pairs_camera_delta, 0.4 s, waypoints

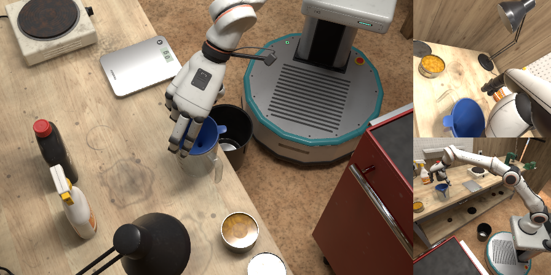R -24 -33 1234, -13 44 89, -48 76 -45, 136, tips 21 -16 175, 33 147 178, 9 150 178, -14 57 94, -30 55 85. Camera 2148, -1 -50 -86

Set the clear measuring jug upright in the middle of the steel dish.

position x=+1 y=+27 z=+49 rotation rx=+0.2 ry=+0.1 rz=-0.1 index index_x=+0 index_y=+2 index_z=+0 middle middle_x=-1 middle_y=+0 middle_z=-1 ring ring_x=+0 ring_y=+0 ring_z=+0 little little_x=+0 little_y=+0 little_z=+0
